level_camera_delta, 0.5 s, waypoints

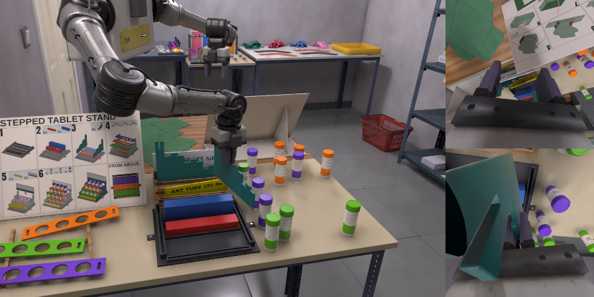R 25 499 996, -1 100 0, 87 1 49, 6. L -20 346 1444, 0 100 0, 92 0 -40, 60. Base. Camera 695, 1 42 91, 100 -2 0

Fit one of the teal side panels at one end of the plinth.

R535553473500533499494 L500500500 B500500500
